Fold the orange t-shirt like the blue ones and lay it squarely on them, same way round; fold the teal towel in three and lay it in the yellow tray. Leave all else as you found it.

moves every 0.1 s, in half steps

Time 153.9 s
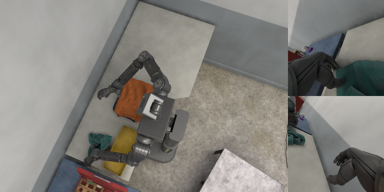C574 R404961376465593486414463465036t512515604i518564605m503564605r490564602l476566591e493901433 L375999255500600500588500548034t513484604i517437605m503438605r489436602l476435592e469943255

L502506499
L502506499
L502506499
hold
hold
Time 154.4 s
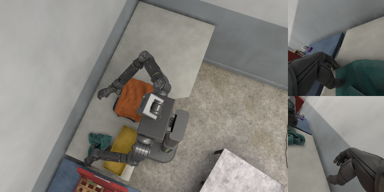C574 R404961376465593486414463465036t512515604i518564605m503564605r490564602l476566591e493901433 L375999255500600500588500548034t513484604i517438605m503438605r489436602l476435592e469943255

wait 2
Lt500498500i500503500m500503500r500503500l501504500
Lt500496500i500504500m500505500r500504500l501505500
Li500504500r500504500l500505500
L502504499i500504500m500505500r500504500l500505500
Lt500496500i500504500m500505500r500504500l500505500
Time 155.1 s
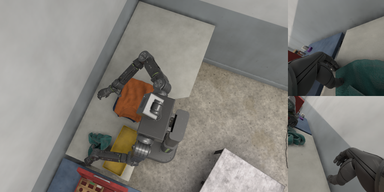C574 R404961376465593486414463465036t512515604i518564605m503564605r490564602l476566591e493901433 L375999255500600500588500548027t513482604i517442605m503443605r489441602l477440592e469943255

Lt500496500i500504500r500504500l500505500
Li500504500m500505500r500504500l500505500
Lt500495500i500505500m500505500r500504500l500505500
Lt500495500i500505500m500505500r500504500l500505500
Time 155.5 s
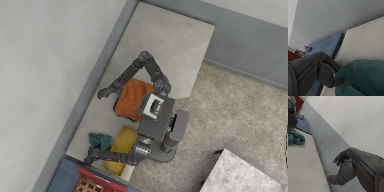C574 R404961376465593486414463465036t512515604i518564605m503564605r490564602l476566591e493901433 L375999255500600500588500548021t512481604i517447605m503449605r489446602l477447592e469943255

Lt500494500i500505500m500505500r500504500l500505500
Lt501494500i500505500m500505500r500504500l500505500
L502502499t501494500i500505500m500505500r500504500l500505500
Lt501493500i500505500m500505500r500504500l500505500
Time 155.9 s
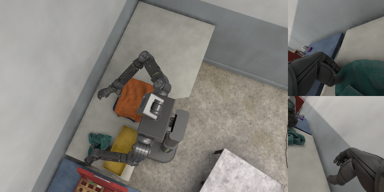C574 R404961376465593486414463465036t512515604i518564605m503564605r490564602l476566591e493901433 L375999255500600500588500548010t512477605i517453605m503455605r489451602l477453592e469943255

L502504499t500493500i500505500m500505500r500504500l500505500
Lt500493500i500506500m500505500r500504500l500505500
Lt500492500i500506499m500505500r500504500l501504500
Lt501495499i500503499m500502499r500506500
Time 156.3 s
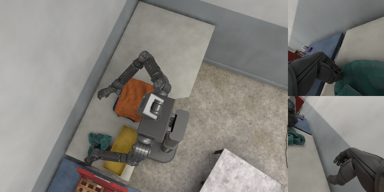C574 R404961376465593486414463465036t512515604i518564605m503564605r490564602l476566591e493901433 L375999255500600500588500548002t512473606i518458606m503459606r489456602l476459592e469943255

Lt503477491i499511495m501507496r500506500
Lt505463481i498519490m502512493
L500504497t507456472i497524486m502514492
Lt507457473
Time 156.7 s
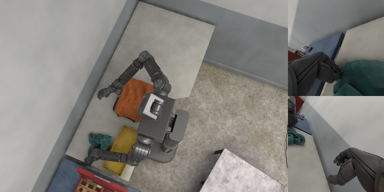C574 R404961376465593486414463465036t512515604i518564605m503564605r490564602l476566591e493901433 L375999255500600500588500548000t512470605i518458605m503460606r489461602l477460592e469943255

Lt507458473
hold
hold
L503504497
hold
hold
L502504499
hold
hold
hold
L502506499
hold
L502504499
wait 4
L504492505
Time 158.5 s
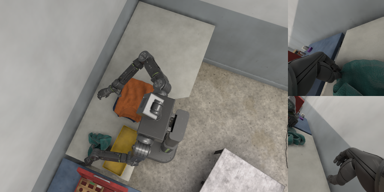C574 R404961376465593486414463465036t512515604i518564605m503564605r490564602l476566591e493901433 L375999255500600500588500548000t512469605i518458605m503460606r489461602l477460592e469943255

L506482511503500500500
L507464520505500503500
L507448528507500505500e515502493
L510436534507500505500e513500484
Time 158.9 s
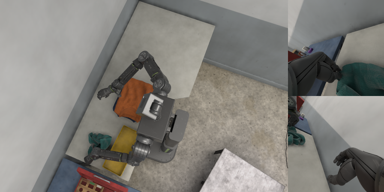C574 R404961376465593486414463465036t512515604i518564605m503564605r490564602l476566591e493901433 L375998258499600502588500548000t512469605i518458605m503460606r489461602l477460592e471944255

L511430535508500504500e509498482
L509428536508500504500e508500491
L509428536509502505500
L509428536512502508500
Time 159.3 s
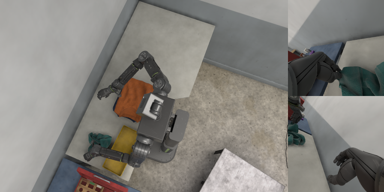C574 R404961376465593486414463465036t512515604i518564605m503564605r490564602l476566591e493901433 L377986265496600507588500547000t512469605i518458605m503460606r489461602l477460592e473944253

L511428535513504513500
L513426534514504514500
L513426534514504514500
L513426534516504516500
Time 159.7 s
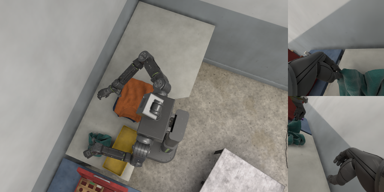C574 R404961376465593486414463465036t512515604i518564605m503564605r490564602l476566591e493901433 L378974271489598515589503546000t512469605i518458605m503460606r489461602l477460592e476945254

L510426534516504516500e509500492
L510428534514504517500e507498489
L511428532514504517500e504498486
L511426532516504516500e501496486
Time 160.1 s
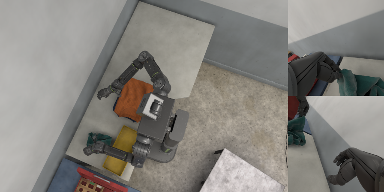C574 R404961376465593486414463465036t512515604i518564605m503564605r490564602l476566591e493901433 L379962277480595523589508544000t512469605i518458605m503460606r489461602l477460592e478945253

L510426531516504516500e499498490
L510426531516504516500e497498497
L510426531516504516500
L509424529516504516500
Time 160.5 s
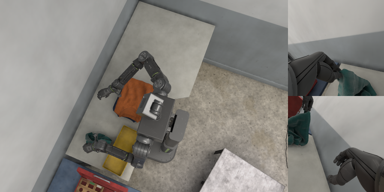C574 R404961376465593486414463465036t512515604i518564605m503564605r490564602l476566591e493901433 L380950282472591531589512543000t512468605i518458605m503460606r489461602l477460592e478944252

L509424529516504516500
L507424528516504516500
L507424528516506516500
L506424526516506516500
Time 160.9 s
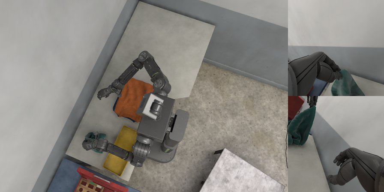C574 R404961376465593486414463465036t512515604i518564605m503564605r490564602l476566591e493901433 L381937287465585540589517542000t512468605i518458606m503460606r489461602l477460592e477945254

L506424526516508516500e478496489
L505424525516506516500e472490476
L505424525517508514500e469490479
L505424525518508516500e472494495
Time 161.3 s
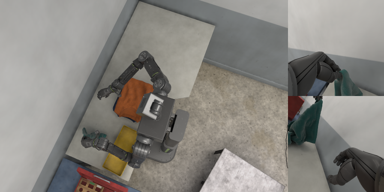C574 R404961376465593486414463465036t512515604i518564605m503564605r490564602l476566591e493901433 L381925292460578548589521541000t512468605i518458606m503460606r489461602l477460592e473943252

L505424525518508516500e471496509
L505424525517506514500
L505422525517506514500
L504422523517508514500
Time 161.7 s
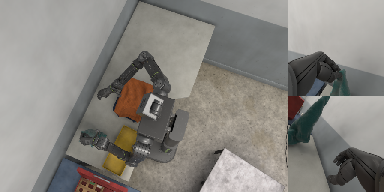C574 R404961376465593486414463465036t512515604i518564605m503564605r490564602l476566591e493901433 L382912296456569557589524539000t512468605i518458606m503460606r489461602l477460592e468943254

L505422522517508517500
L504424520516508516500
L505424519516506516500
L504422520516506513500
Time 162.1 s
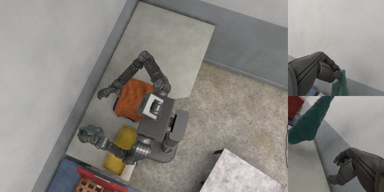C574 R404961376465593486414463465036t512515604i518564605m503564605r490564602l476566591e493901433 L382899300453560564588528538000t512468605i518458606m503460606r489461602l477460592e462942257

L504420520512506511500e439472486
L504418520510504509500e416444421
L504420517509504508500e402414370
L503420513509504508500e402392360
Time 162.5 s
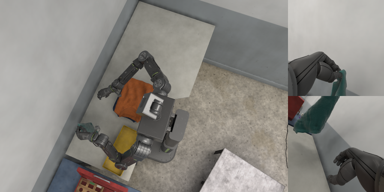C574 R404961376465593486414463465036t512515604i518564605m503564605r490564602l476566591e493901433 L382886304451554569587531538000t512468605i518458606m503460606r489461602l477460592e450935249

L505422512508504506500e413382380
L505422512508504506500e425382407
L504422515508504506500e437388430
L503422513508504506500e445398450
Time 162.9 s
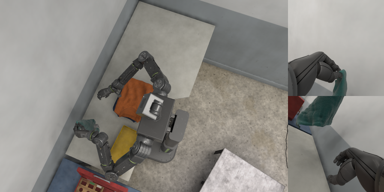C574 R404961376465593486414463465036t512515604i518564605m503564605r490564602l476566591e493901433 L382873307451549572587533537000t512468605i518458606m503460606r489461602l477460592e437916232

L503424513508504506500e453410466
L504436507508504506500e466428478
L504450505e477448485
L504470502e486470493
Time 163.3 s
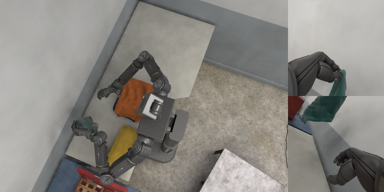C574 R404961376465593486414463465036t512515604i518564605m503564605r490564602l476566591e493901433 L382863308451545575586534537000t512468605i518458606m503460606r489461602l477460592e431903228

Le493486498
hold
hold
L503498500501500502500
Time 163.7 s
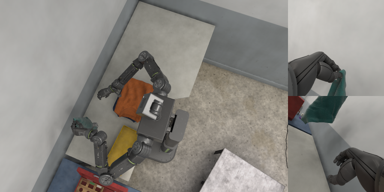C574 R404961376465593486414463465036t512515604i518564605m503564605r490564602l476566591e493901433 L382862308451544575587534537000t512468605i518458606m503460606r489461602l477460592e430901227

hold
hold
hold
hold
